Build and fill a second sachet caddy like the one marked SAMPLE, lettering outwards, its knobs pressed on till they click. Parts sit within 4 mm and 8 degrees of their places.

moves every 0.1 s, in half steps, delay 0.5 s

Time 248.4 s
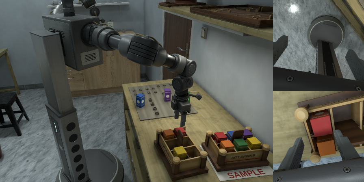C527 R545656458501600500526500403058e499556432 L418595638500600500569500428110e375499676

R451508606502482501500
R451508608500482500500
R451508608499484502500
R452508608499484502500e574532587
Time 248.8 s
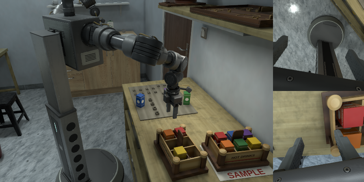C527 R537656476500600499536499407058e504557435 L418595638500600500569500428110e375499676

R452508608500484500500e575528602
R452508608500482500500
R451508608500482500500
R450508610502482501500e559526636
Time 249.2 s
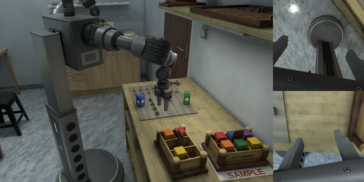C527 R527658497501600500546500411058e515561444 L418595638500600500569500428110e375499676

R450508610502482501500e553508653
R452506608500484500500e547496660
R451506606500484500500e531490669
R452506602500484500500e515494659
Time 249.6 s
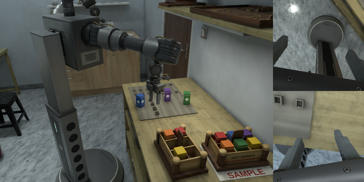C527 R518660518500600500556499417058e529567464 L418595638500600500569500428110e375499676

R457508595500484500500e503502640
R466518575500488500500e495512606
R476528551499492502500
R487530525
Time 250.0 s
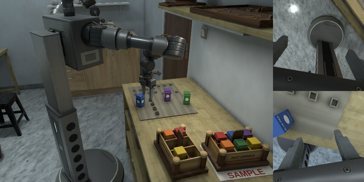C527 R508661539500600500565500424058e539569493 L418595638500600500569500428110e375499676

R495526509502498501500
R500514500
hold
R500500500
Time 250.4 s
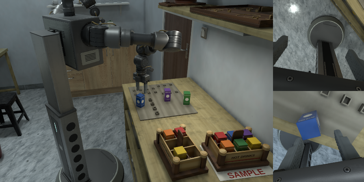C527 R499663557500600500573500431058e541570521 L418595639500600500569500428110e375499676

hold
hold
R498510499
R496522499500498500500
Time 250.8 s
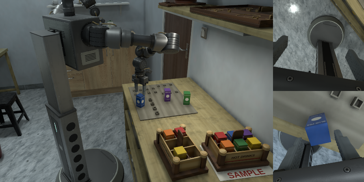C527 R498668560500600500574500433058e540574525 L418595638500600500569500428110e375499677

R496534499
R499536502
R500530500
R502520501
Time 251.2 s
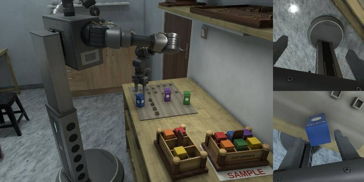C527 R498668560500600500574500433058e540574525 L418595639500600500569500428110e375499677

R500510500
hold
hold
R498500499500500500460
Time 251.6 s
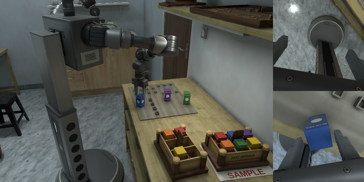C527 R497674560500600500574500433058e539578525 L418595638500600500569500428110e375499677

R500500500500500500460
R500500500500500500460
R500498500500500500460
R500496500500500500490
R501484498500500500490
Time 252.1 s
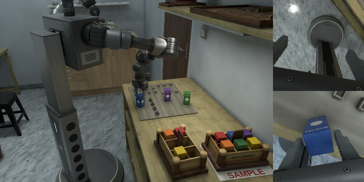C527 R497677560500600500574500433058e538580524 L418595638500600500569500428110e375499677

R501472496500502500490
R512460483
R522458465500506500500
R542462438500508500500
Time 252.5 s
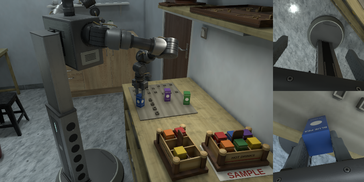C527 R497677560500600500574500433042e538580524 L418595638500600500569500428110e375499677

R554468417500512500500
R565472404500514500500e497458360
R566472400500516500500
R568472401498516499500
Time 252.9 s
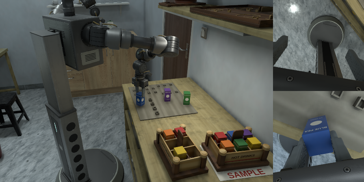C527 R498672559500600500574500433042e539577523 L418595639500600500569500428110e375499677

R568470401498516499500
R568470401498514499500
R568470399500514500500
R566472400500514500500
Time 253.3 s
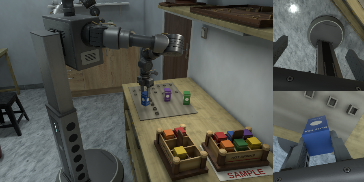C527 R508665545500600501569500428042e541570501 L418595638500600500569500428110e375499677

R568472401500516500500
R566472400498516499500
R567472402498516499500
R564472399498514499500
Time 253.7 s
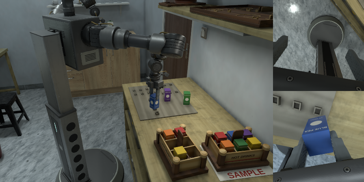C527 R521660526500600500561500421042e534563473 L418595639500600500569500428110e375499677

R563472397500514500500
R555472394501514498500
R546476389501516498500
R535482385498516499500
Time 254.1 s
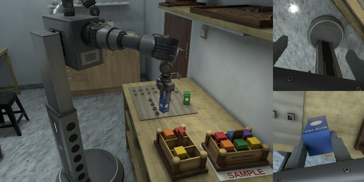C527 R535654507500600500553501415042e522561453 L418595638500600500569500428110e375499677

R526488380498516499500e459490465
R515492381498514499500e460476469 Le502498501
R506494377498516499500e459464471
R496496380498514499500e463466477
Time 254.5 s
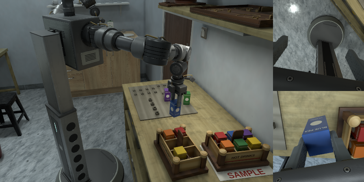C527 R547649487499600501544501410042e512560442 L418595638500600500569500428110e375499677

R493498390500514500500
R490514416500510500500
R492532442498508499500
R497538472
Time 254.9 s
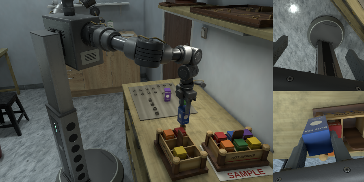C527 R553646464500600501535501406042e504558435 L418595638500600500569500428110e375499677

R499530489
R500516500
R499504502501500498500
hold
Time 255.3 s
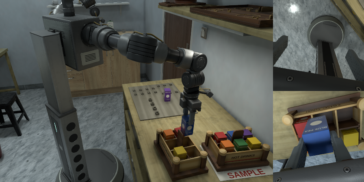C527 R552647443499600501526501403042e498554431 L418595638500600500569500428110e375499676

hold
hold
R496504499
R492508497
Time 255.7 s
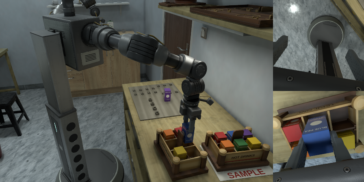C527 R552653439500600500525500403042e499554431 L418595638500600500569500428110e375499676

R492510497
R496510501
R497516501
R499524502
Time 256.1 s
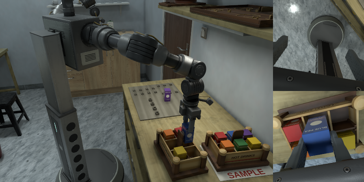C527 R552653439500600500525500403042e498554431 L418595638500600500569500428110e375499676

R500534500
R500538500
R500540500
R500540500
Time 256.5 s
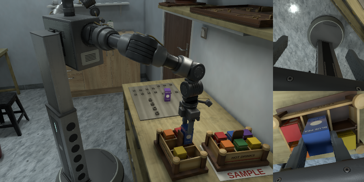C527 R551655439500600500525500403042e498554431 L418595638500600500569500428110e375499676

R498542499
R500542500
R500532500
R500522500500500500500
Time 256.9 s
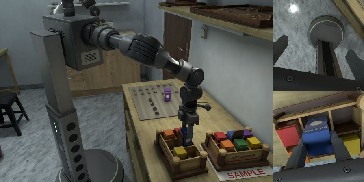C527 R550661439500600500525500403042e500556432 L418595638500600500569500428110e375499676

hold
hold
hold
R499500502
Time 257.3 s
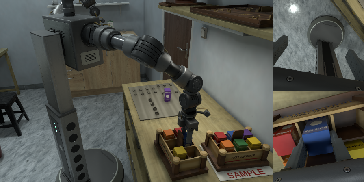C527 R550669439500600500525500403042e504558435 L418595638500600500569500428110e375499676

hold
R499500502500500500511
hold
hold
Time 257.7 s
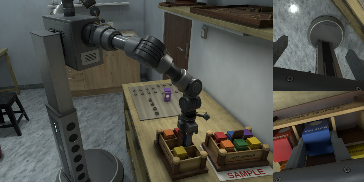C527 R551672439500600500525500403042e506559436 L418595638500600500569500428110e375499676

hold
R500492500
R500480500
R500460500
R500440500e470490477
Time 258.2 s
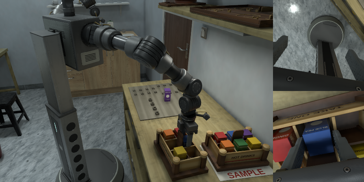C527 R551672439500600500525500403053e506559436 L418595638500600500569500428110e375499676

R500434506
R504442518
R510464539499504502505
R517484567499506502500
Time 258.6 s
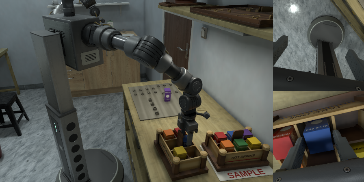C527 R551670439500600500525500403053e505558436 L418595638500600500569500428110e375499676

R523498593500508500500
R527504606500508500500
R529506613500508500500
R528506615500508500500
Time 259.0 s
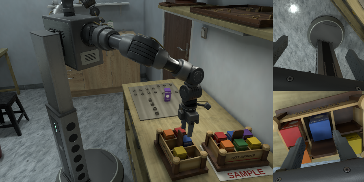C527 R551658441501600500524500403053e500556432 L417595638500600500569500428110e375499676

R528506615500508500500
R530506616502510501500
R529506613502510501500
R529504613500510500500
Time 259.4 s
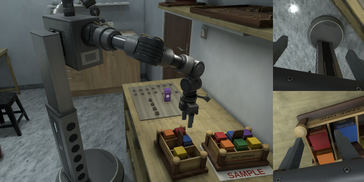C527 R555658459500600500519500402058e506557436 L418595638500600500569500428110e375499676

R528504615500508500500
R530504616500508500500e554514582
R528506615500508500500e556512591
R529506613500510500500
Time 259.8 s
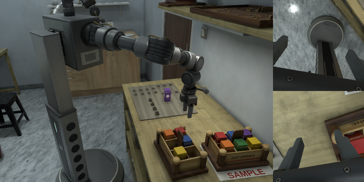C527 R561659481500600500513500401058e517561447 L418595638500600500569500428110e375499676

R527506613500508500500
R528506615500508500500
R528504615500508500500
R528504615500510500500
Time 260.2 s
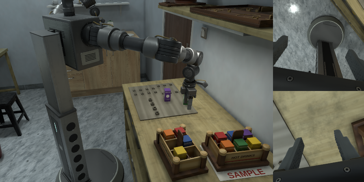C527 R566660503500600500507500400058e527565461 L418595638500600500569500428110e375499676

R528504615501510498500
R529506613501510498500
R529506613501508498500
R528506609498508499500
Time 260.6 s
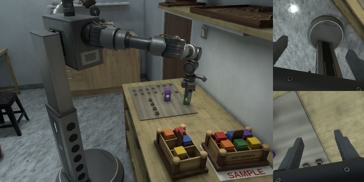C527 R572661526499600500501500400058e536568480 L418595638500600500569500428110e375499676

R523512593498506499500
R517520569501506498500
R510528539
R505528516
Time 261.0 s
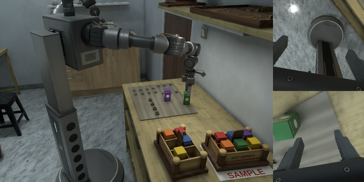C527 R577662548500600501495501400058e541571502 L418595638500600500569500428110e375499676

R501520503500500500500
R502510501
hold
R499500502
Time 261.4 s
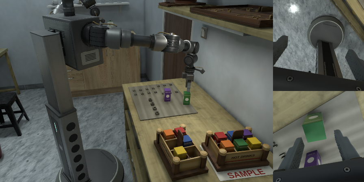C527 R581665565500600500490500400058e539574525 L418595639500600500569500428110e375499676

hold
R499500497
R499510497
R497520497
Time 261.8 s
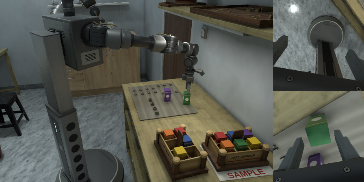C527 R581669566500600500490500401058e538577530 L418595638500600500569500428110e375499676

R496530499500498500500
R497532501
R499528502
R500518500
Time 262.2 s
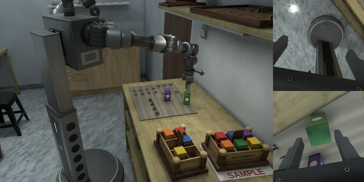C527 R581669566500600500490500400058e538577530 L418595638500600500569500428110e375499677

R500508500
R500502500
hold
R500500500500500500460
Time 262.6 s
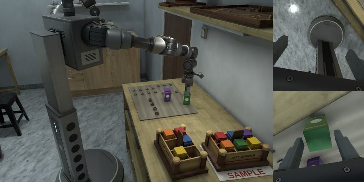C527 R581674566500600500491500400058e537580531 L418595638500600500569500428110e375499677

R500500500500500500460
R500500500500500500460
R501500498500500500460
R500500500500500500460
R500500500500500500490
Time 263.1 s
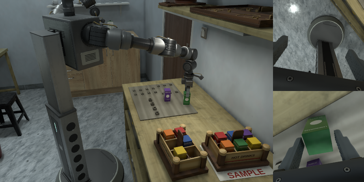C527 R581676566500600500491500400058e536581532 L418595638500600500569500428110e375499677

R500496500500500500490
R500486500500500500490
R499472497
R488462485
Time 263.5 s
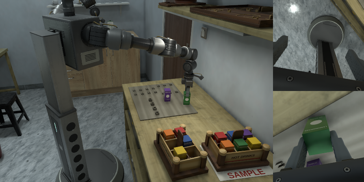C527 R581676566500600500491500400042e536581533 L418595638500600500569500428110e375499676

R475458468500498500500
R459464442500496500500
R446470422500494500500e510470370
R436476408499494502500
R431476405499492502500
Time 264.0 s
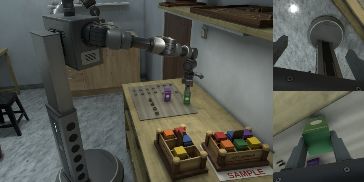C527 R581674566500600500491500400042e537580531 L418595639500600500569500428110e375499677

R429476404501492503500
R429476404501492503500
R430478402499492502500
R428478401499492502500
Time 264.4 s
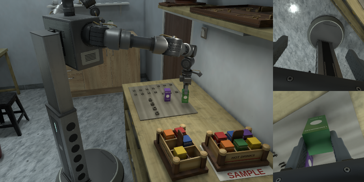C527 R574667556501600500493500400042e540575511 L418595639500600500569500428110e375499677

R430478402499492502500
R429476404499494502500
R430478402499492502500
R430478402499492502500
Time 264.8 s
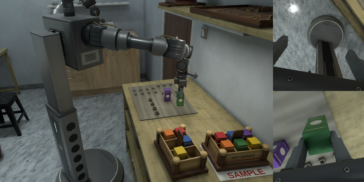C527 R561662538501600500498500400042e538571487 L418595638500600500569500428110e375499676

R430478402499492502500
R429476404500494500500
R429476404500494500500
R431476405500492500500e410468417
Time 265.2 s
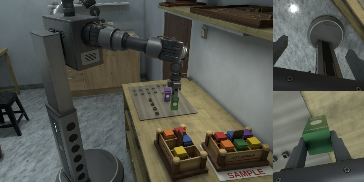C527 R548658519501600500503500400042e530567466 L418595638500600500569500428110e375499676

R434476403499492502500e403470420
R439476401499492502500e394470426
R449478396499492502500e388470432
R463482390500492500500
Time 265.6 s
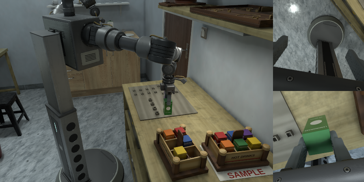C527 R535654500500600500508500400042e517561447 L418595638500600500569500428110e375499676

R484486387500494500500
R506488384500494500500
R529492390500494500500
R549494394500492500500e477494492
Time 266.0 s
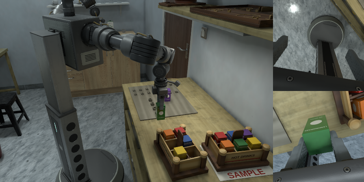C527 R522649481500600500513500401042e499555431 L418595638500600500569500428110e375499676

R562498405498492499500e508500503
R564502416498492499500e525502508
R550518439e530506510
R533532460e528512510
